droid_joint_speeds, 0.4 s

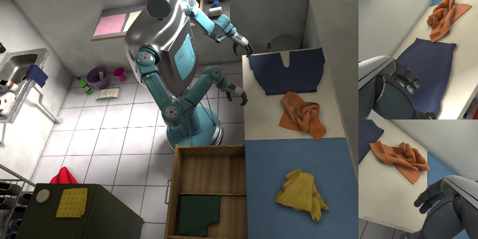R joints 69 43 -74 122 37 -88 74, 474 -153 965, -2 0 -100, 100 -2 -2, 51, tips 15 15 124, 21 82 126, 4 79 125. L joints 20 21 -23 140 9 -110 33, 396 180 965, 0 0 -100, -100 0 0, 47, tips 15 -17 124, 21 -80 125, 4 -80 125. Torso joints 338. Base. Camera 835 -982 2121, -42 44 -79, 88 41 -24

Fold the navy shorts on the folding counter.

[0.06, -0.26, -0.10, -0.13, -0.07, -0.05, 0.08, 0.57, 0.000, 0.008, 0.000, 0.000, -0.009, 0.000, 0.000, -0.002, 0.000, 0.00, -0.03, -0.06, 0.01, -0.06, -0.02, 0.02, 0.53, 0.000, 0.005, 0.001, 0.000, -0.001, 0.000, 0.000, 0.004, 0.000, -0.001, 0.000, 0.000, 0.000]
